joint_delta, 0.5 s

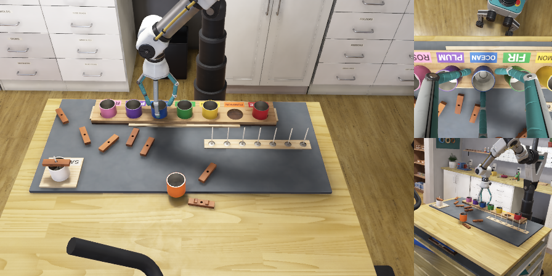R joints 130 52 99 120 -91 -42 -156, -55 -544 922, 0 0 -100, 97 -24 0, 67, tips 0 -40 199, 35 20 199, -35 20 199. Torso joints 458. Base. Camera 334 -1473 1818, -15 67 -72, 97 26 3

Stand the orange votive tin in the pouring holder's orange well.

R457422510420380442707502t500499500i501501500m499501500 B500500500
